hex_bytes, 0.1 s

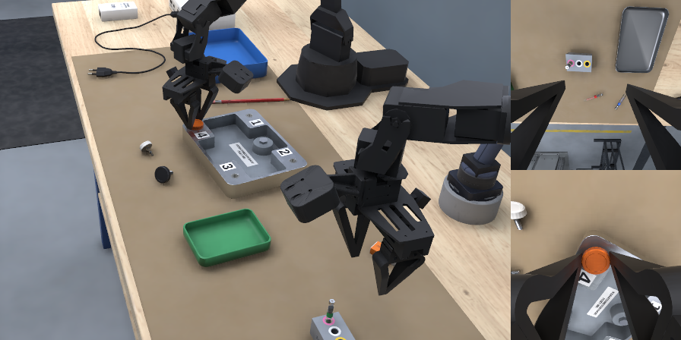R -81 655 1071, 2 100 1, 50 -1 86, 29. L 156 524 550, -2 100 -5, 34 -4 -94, 66. Camera 1552, 3 58 81, 100 -5 0

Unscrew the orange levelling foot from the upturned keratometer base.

8017FA7FF801801522B75800800800800800800000
